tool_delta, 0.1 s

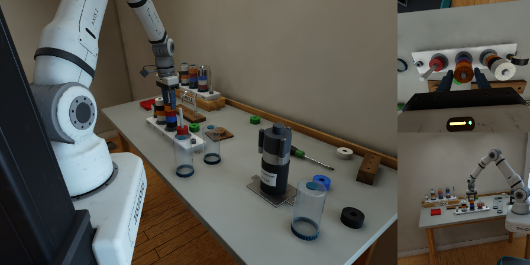R -139 332 958, 0 100 -1, -55 0 83, 51. Base. Camera 465, -3 44 90, 100 6 0

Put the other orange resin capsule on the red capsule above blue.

R500500500500500500508 B500500500
